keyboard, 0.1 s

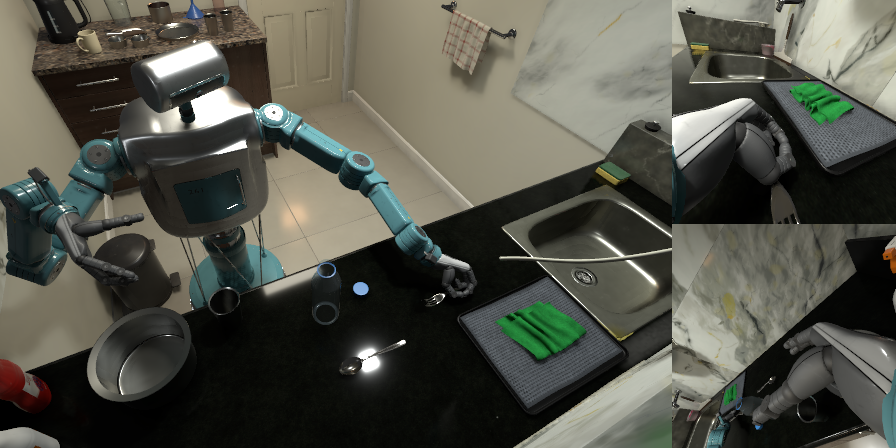R -367 537 426, 98 15 15, 9 34 -94, 96, tips 15 -12 123, 21 106 124, 4 106 125. L 381 861 522, 26 66 -71, -94 0 -35, 0, tips 17 -39 106, 19 -51 107, 7 -44 68. Camera 877, 2 74 68, 100 -3 0

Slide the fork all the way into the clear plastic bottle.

L> a1 f3 w2
